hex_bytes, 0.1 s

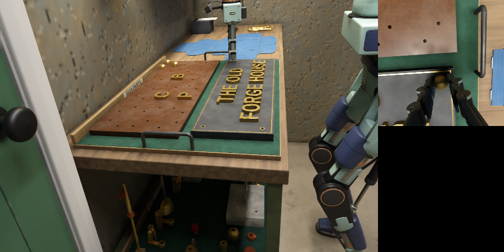R 133 299 1129, -1 100 0, 5 0 100, 26. Base. Camera 1202, -4 46 89, 100 9 0

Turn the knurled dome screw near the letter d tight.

80080080080680F8D2E22800800800
